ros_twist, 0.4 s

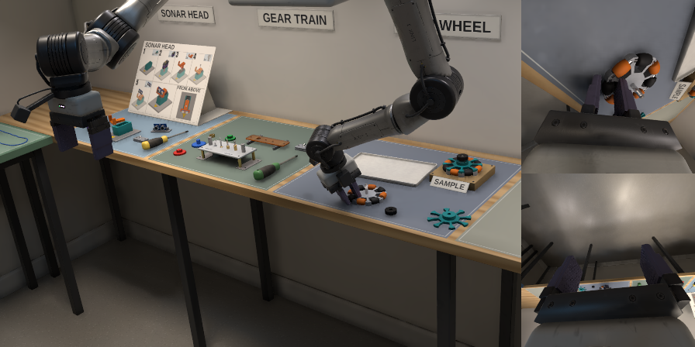R 630 -55 1204, 0 0 -100, 0 -100 0, 94. L -34 88 840, -32 20 -93, -78 50 38, 24. Base. Camera 1293 938 1600, -69 -60 -39, -61 78 -11

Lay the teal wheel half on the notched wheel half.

right_twist: {linear: {x: 0.000, y: 0.000, z: 0.000}, angular: {x: 0.00, y: 0.00, z: 0.00}}
right_gripper: {position: 0.094}
left_twist: {linear: {x: 0.000, y: 0.007, z: 0.044}, angular: {x: 0.01, y: -0.02, z: 0.02}}
left_gripper: {position: 0.049}
cmd_vel: {linear: {x: 0.000, y: 0.000}, angular: {z: 0.000}}
